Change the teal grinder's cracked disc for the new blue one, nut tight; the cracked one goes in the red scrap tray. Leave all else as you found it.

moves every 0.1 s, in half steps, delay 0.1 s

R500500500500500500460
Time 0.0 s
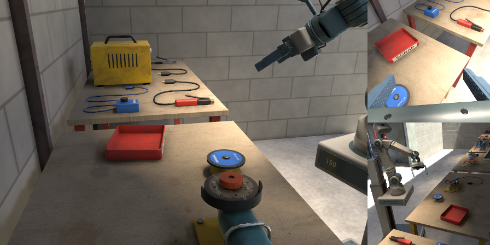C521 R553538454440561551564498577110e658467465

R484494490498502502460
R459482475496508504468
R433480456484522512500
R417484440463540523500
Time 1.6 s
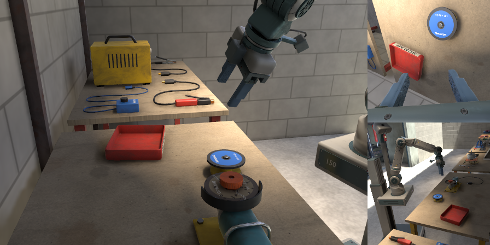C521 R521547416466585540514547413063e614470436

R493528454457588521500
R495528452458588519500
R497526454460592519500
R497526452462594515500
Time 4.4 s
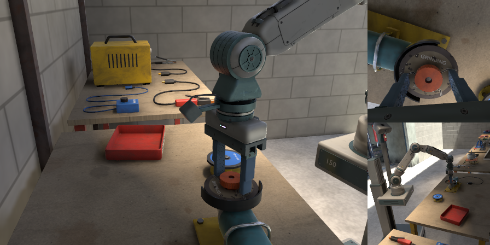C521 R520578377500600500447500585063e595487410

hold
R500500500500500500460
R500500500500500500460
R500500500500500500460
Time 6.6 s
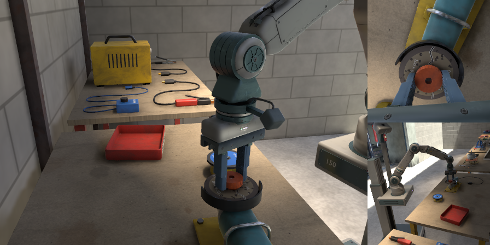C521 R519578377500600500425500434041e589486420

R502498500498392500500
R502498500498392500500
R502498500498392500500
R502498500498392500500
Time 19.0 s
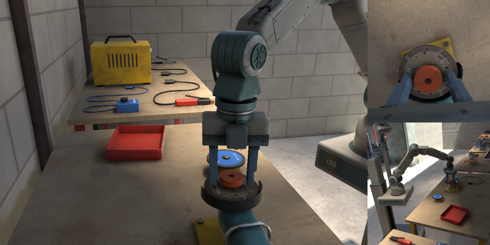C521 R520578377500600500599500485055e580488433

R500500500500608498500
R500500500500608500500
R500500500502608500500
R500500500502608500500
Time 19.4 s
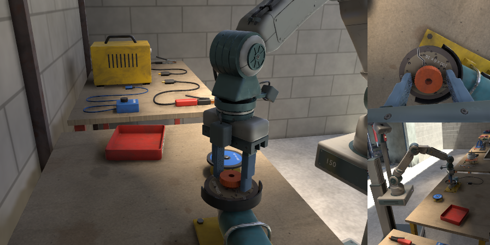C521 R520578377500600500558500418055e584487428

R500500500500608500500e512498486
R500500502500606500500
R500500502500606500500
R500500498500608500500
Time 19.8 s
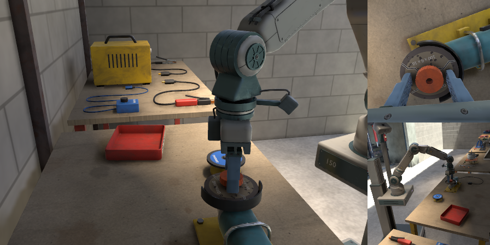C521 R520578378500600500481500402055e587486424

R500500500502608500500
R500500502502608500500
R500500500500606500500
R500500500500606500500
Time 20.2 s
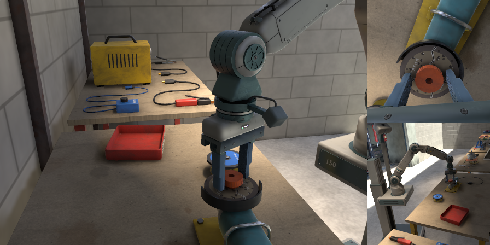C521 R520578378500600500416500446055e590486419

R500500500500608500500
R500500500500608500500
R502500500500608500500
R500500500502608500500
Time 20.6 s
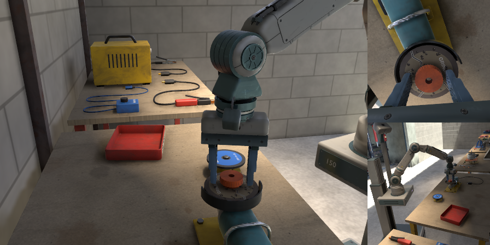C521 R520577378500600500403500523055e593486414

R500500500502606500500
R500500500500600500500
R500500500500562500500
R500500500500522500500
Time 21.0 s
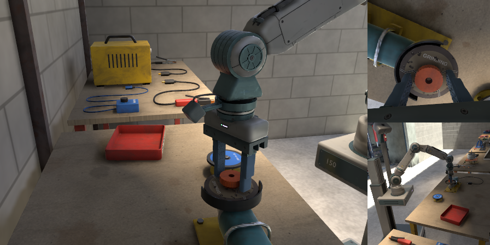C521 R520577378500600500444500583055e596488409

hold
R500500502500500500460
R500500500500500500460
R500500500500500500460
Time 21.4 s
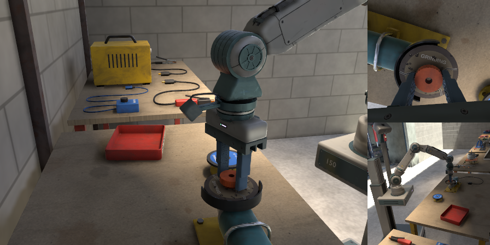C521 R520577377500600500447500585041e596488408

hold
R500500500500492500500
R500500500500454500500
R500500500500414500500
R500500500500396500500
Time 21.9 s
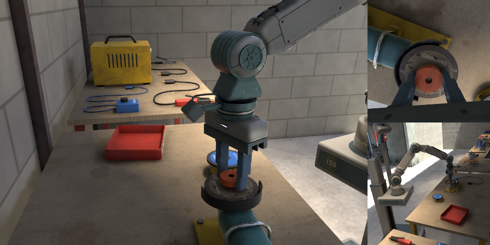C521 R520577378500600500436500577041e596488409

R500500500500394500500
R500500500498392500500e483494530
R500500500498392500500
R502500500498392500500
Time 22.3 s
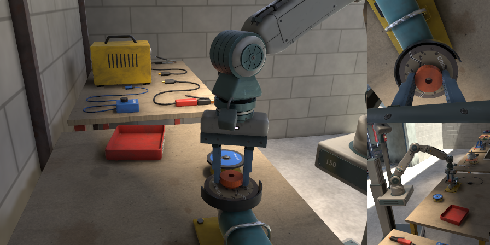C521 R519577378500600500400500509041e593486414

R502500500498392500500
R502500500498392500500
R502500500498392500500
R502500500498392500500
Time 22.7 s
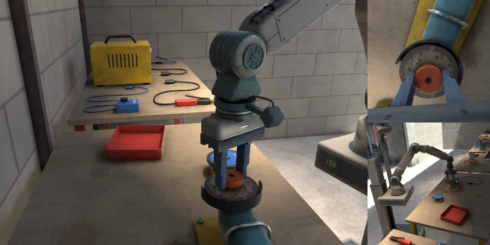C521 R519577378500600500425500434041e590486419

R504500500498394500500
R504500500498394500500
R504500500498392500500
R504500500498392500500
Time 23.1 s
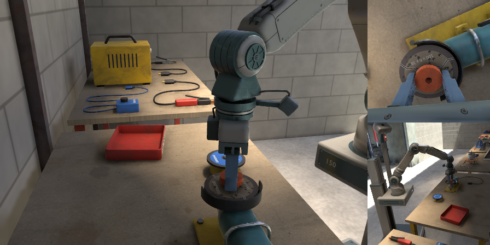C521 R519577377500600500495500400041e587486423

R504500502498392498500
R504500502498392498500
R504498502498392498500e479506529
R504498502498392498500
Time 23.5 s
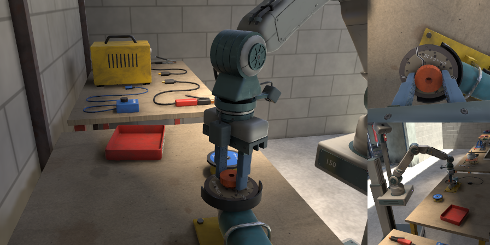C521 R519578377499600500569501428041e584487428

R504498502498392498500
R502498502500394498500
R502498502500394498500
R502498502500392498500
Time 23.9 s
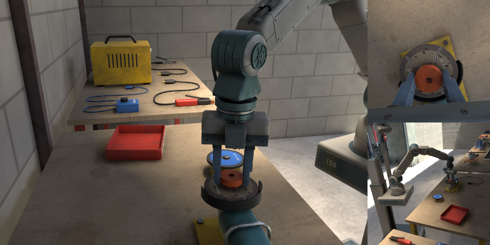C521 R519578377499600500600501500041e580488433

R502498502500392500500
R502498502500392500500
R500498502500392500500
R500498502500392500500
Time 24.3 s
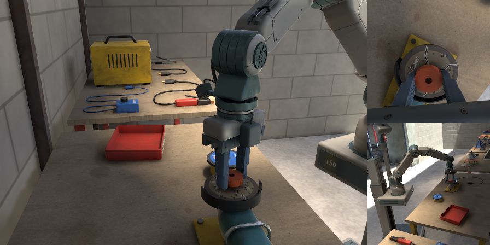C521 R520578377500600500570500572041e576490438

R500498502500392500500
R500498502500392500500e475520527
R500498502500392500500
R500498500500394500500
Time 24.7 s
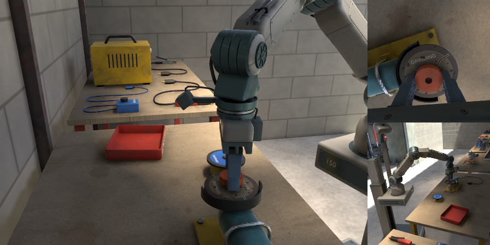C521 R520578377500600500496500600041e572493443

R500498500498400500500
R500498500498436500500
hold
hold
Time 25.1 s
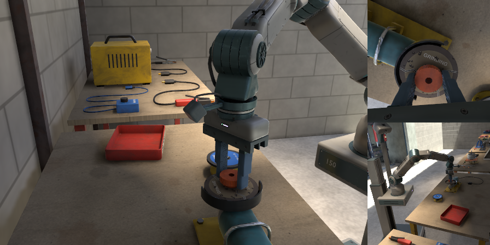C521 R520578377500600500435500576041e568497447

hold
R500498500500500500514
hold
hold
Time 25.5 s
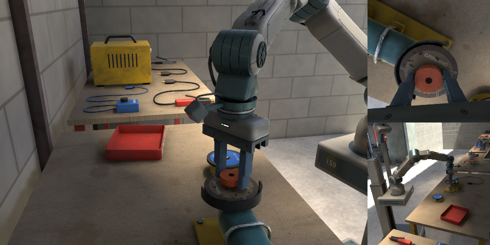C521 R520578377500600500434500575055e568497447

hold
R500500500500524500500
R500500500500566500500
R500500498500596500500
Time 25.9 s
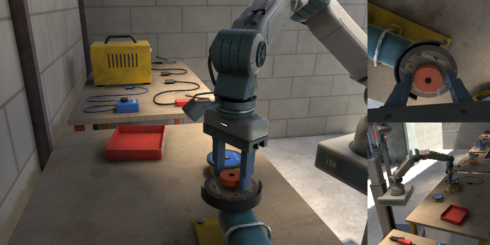C521 R520577378500600500445500583055e568497447

R500500500500606500500
R500500500500608500500
R502500502500608500500
R500500500500608500500
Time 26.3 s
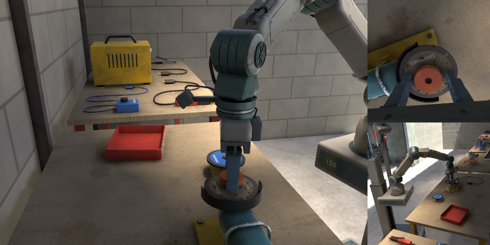C521 R520577377500600500520500598055e573493442

R500500500500608498500
R500500500500608498500
R500500500500606500500e514490482
R500498500502606500500
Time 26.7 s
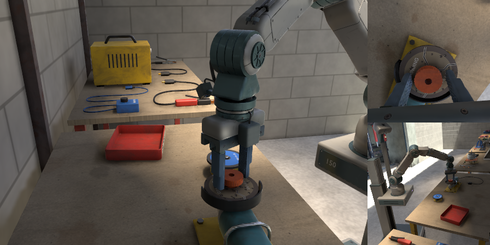C521 R520577377500600500585500553055e577490437

R500500500502608498500
R500500498500608500500
R502500500500608500500
R502500502500606500500
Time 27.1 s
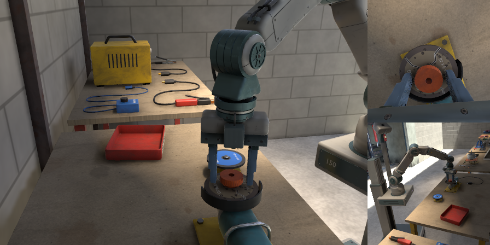C521 R520577377500600500597500475055e581488432

R500500500502606500500
R500500500502608498500
R500500500500608500500
R500500500500608500500
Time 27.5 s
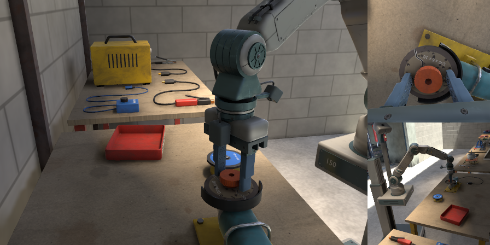C521 R520577377500600500549500413055e584487427

R500498500500606500500
R500500500500606500500
R500500500502608500500
R500500500502608500500
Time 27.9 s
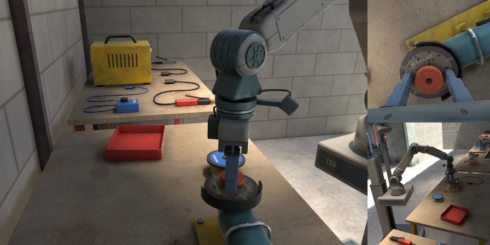C521 R520577378500600500472500404055e588486423

R500500500500606500500e508500484
R500500502500606500500
R500500502500608500500
R500502498500608500500
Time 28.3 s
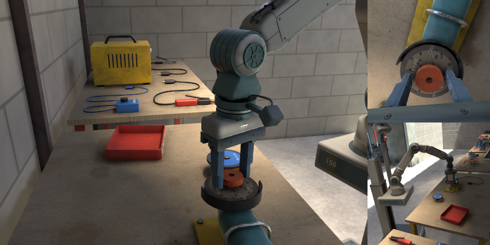C521 R519577378500600500411500454055e590486419

R500500500500608500500
R500500502500608500500
R502500500500606500500
R500500500502606498500
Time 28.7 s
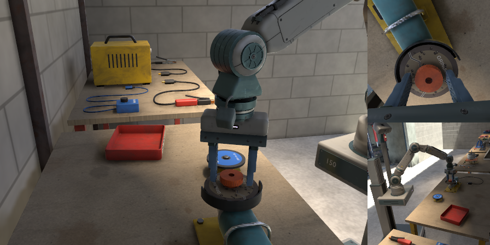C521 R520577378500600500405500532055e593486414

R500500500502608498500
R500500500500584500500
R500500500500540502500
hold
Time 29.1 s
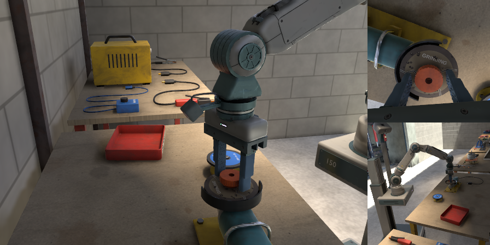C521 R520577378500600500446500584055e596488409

R500500500
R500500500500500500460
R500500500500500500460
R500500500500500500460
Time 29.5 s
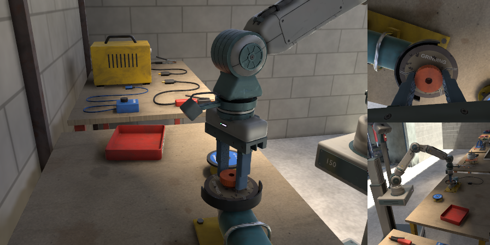C521 R520577377500600500447500585041e596488408

hold
R500500500500476500500
R500500500500432500500
R500500500500402500500
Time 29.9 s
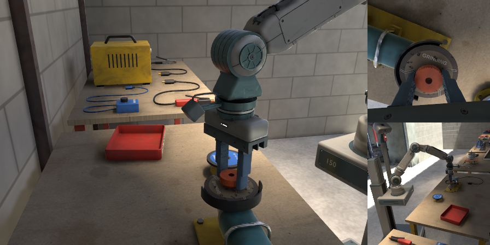C521 R520577378500600500436500577041e596487409

R500500500500394500500
R500500500498392500500
R500500500498392500500
R502500500500392500500
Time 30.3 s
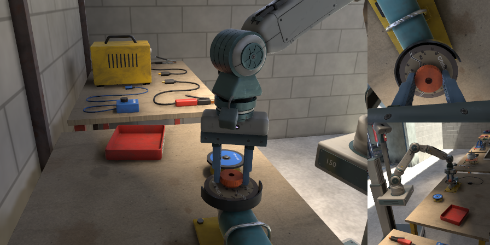C521 R519577378500600500400500508041e593486414

R502500500500392500500
R502500500498392500500
R502500500498394500500e481500528
R502500500498394500500
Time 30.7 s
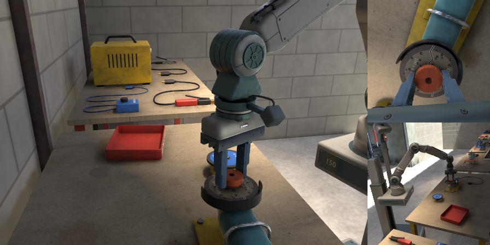C521 R519577378500600500425500434041e591486418

R502500500498392500500
R504500500498392500500
R504500500498392500500
R504500500498392498500
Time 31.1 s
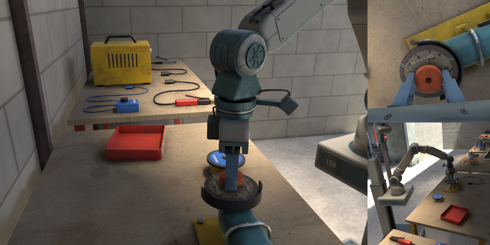C521 R519577377499600500496500400041e587486423

R504498500498392498500
R504498502498392498500
R504498502498392498500
R504498502498394498500
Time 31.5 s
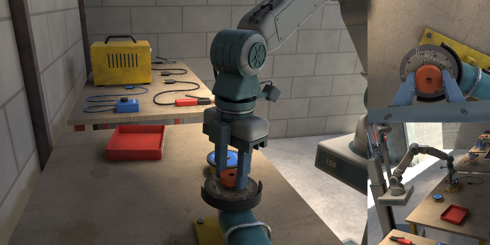C521 R519577377499600500569501428041e584487428

R504498502498394498500
R502498502500392498500
R502498502500392498500
R502498502500392498500e477510529
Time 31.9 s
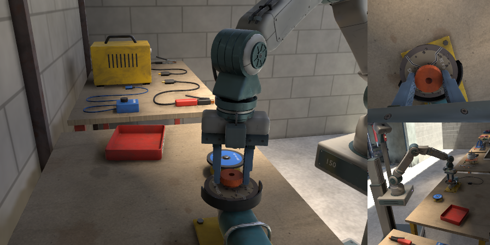C521 R519577377499600500600501500041e581488432

R502498502500392498500
R502498502500392498500
R502498502500394500500
R500498502500394500500
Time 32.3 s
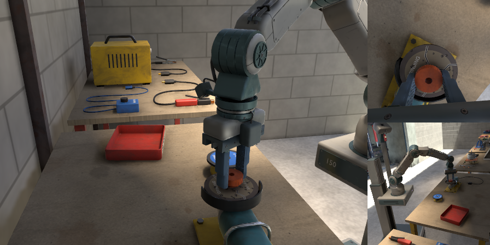C521 R520577377500600500569500572041e577490438

R500496502500392500500
R500494502500392500500
R500492502500392500500
R500490500498392500500
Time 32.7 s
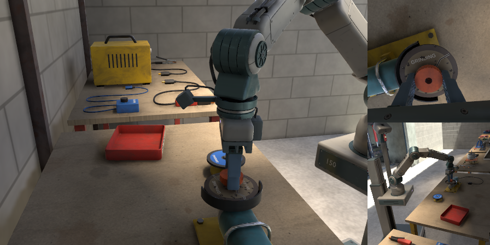C521 R520577377500600500496500600041e573493442

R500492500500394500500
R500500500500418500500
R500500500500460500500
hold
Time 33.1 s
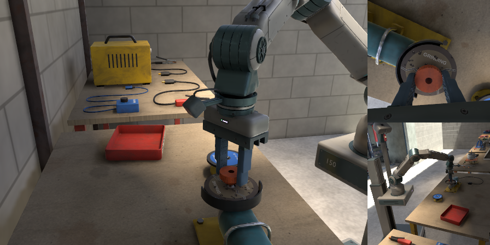C521 R520576377500600500435500576041e569496447

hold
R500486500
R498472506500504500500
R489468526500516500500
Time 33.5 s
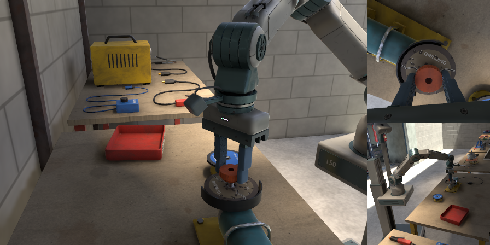C521 R519574378500600500434500576041e569496447

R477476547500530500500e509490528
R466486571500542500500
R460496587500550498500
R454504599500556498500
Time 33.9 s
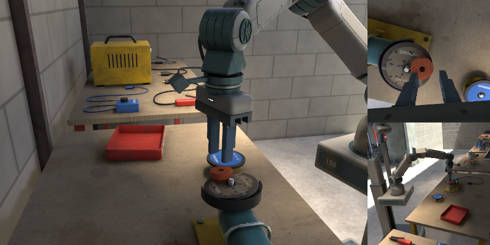C521 R514570389500600500455500589018e571493452

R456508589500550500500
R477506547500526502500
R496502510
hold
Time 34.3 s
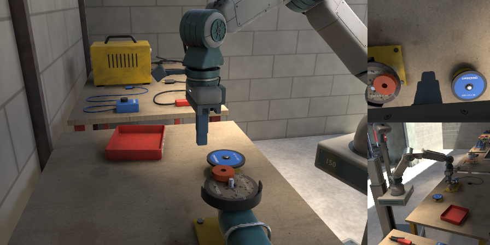C521 R507571404500600499481500598000e573492459

hold
R500498498500506500540
R506494486500536500540
R513488472500568500540
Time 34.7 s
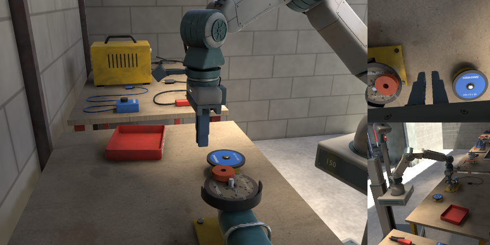C521 R508571403500600500486500599025e573492458

R517486464500582500525
R517488464500584498500
R517492464500584498500
R517494464502584500500
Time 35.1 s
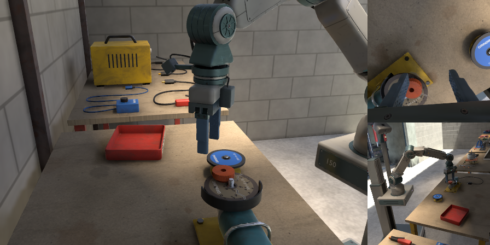C521 R511568396500600500545500589064e576488451

R517498462502586500500
R517500464500586500500
R517500464500584498500
R517500466500578498500
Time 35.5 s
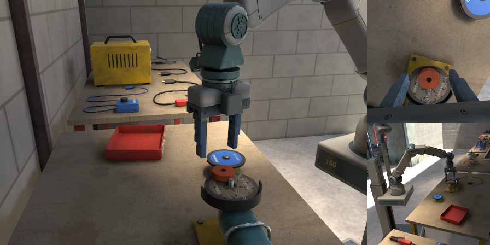C521 R514568388500600500589500545064e580486443

R509500478500550500500
hold
hold
hold
